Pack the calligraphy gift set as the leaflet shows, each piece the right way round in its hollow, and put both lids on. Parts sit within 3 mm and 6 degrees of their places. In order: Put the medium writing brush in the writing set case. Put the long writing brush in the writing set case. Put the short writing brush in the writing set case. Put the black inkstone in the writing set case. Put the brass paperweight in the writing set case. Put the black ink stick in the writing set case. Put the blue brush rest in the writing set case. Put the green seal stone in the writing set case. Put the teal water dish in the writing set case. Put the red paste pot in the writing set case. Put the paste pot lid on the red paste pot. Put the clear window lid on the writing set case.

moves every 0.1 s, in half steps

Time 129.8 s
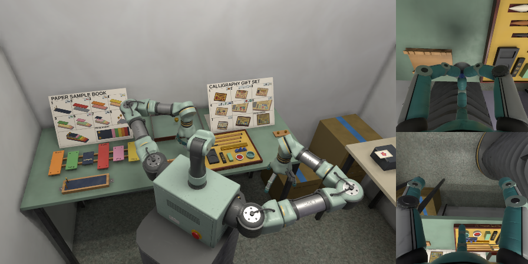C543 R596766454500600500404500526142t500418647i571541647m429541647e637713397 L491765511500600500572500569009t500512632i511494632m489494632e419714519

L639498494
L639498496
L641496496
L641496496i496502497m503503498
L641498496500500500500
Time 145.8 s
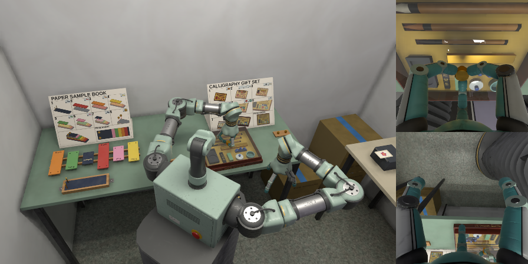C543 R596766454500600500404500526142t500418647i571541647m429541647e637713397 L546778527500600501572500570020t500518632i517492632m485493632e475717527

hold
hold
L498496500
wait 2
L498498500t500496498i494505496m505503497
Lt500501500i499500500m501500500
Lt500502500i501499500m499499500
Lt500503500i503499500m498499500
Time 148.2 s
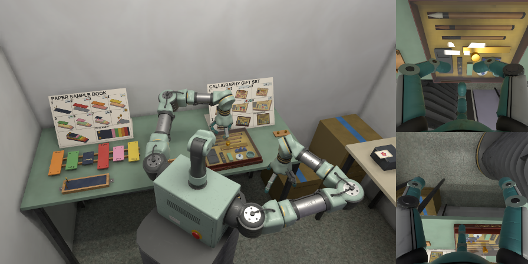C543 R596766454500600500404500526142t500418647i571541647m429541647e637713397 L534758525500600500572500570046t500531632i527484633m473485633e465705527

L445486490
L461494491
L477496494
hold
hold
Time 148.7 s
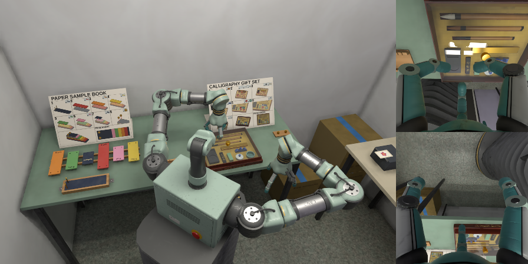C543 R596766454500600500404500526142t500418647i571541647m429541647e637713397 L528757524500600500572500570046t500531632i527484633m473485633e458704527

hold
hold
hold
hold
hold
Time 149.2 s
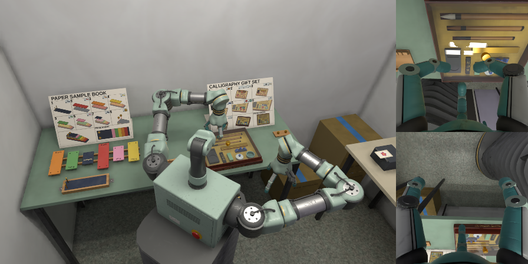C543 R596766454500600500404500526142t500418647i571541647m429541647e637713397 L528757524500600500572500570046t500531632i527484633m473485633e458704527

hold
hold
hold
hold
hold
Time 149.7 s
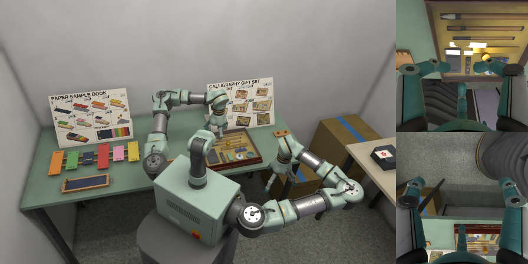C543 R596766454500600500404500526142t500418647i571541647m429541647e637713397 L528757524500600500572500570046t500531632i527484633m473485633e458704527

done
